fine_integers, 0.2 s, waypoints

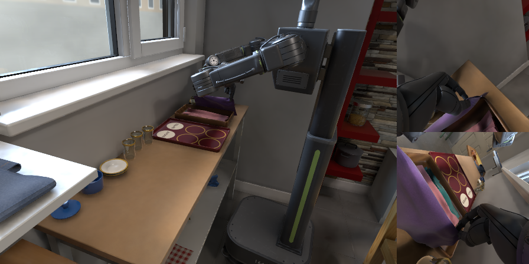R 560 -95 115, 32 1 -95, -14 99 -4, 0, tips 11 38 102, 20 43 104, 5 38 53, -9 36 47, -18 35 42. L 368 -122 117, 0 0 -100, -14 99 0, 0, tips 14 -33 103, 15 -45 103, 5 -38 53, -8 -36 47, -19 -35 43. Base. Camera -54 1107 514, 40 -81 -43, -88 -47 5
56015,-9547,11532,-2071,28064,-246,0,1053,3806,10190,1970,4323,10382,508,3802,5276,-853,3587,4725,-1836,3496,4248,36769,-12166,11657,-2189,31294,-67,0,1375,-3346,10347,1530,-4509,10349,530,-3768,5313,-814,-3572,4734,-1861,-3545,4283,0,0,0

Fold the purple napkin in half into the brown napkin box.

56954,-7625,10757,-1994,27686,12,0,1430,4770,9790,1675,3203,9817,506,3809,5276,-895,3558,4714,-1811,3497,4237,37773,-10233,10897,-2181,31312,-38,0,1432,-4809,9744,1623,-3430,9864,527,-3769,5303,-818,-3580,4722,-1819,-3472,4338,0,5,4
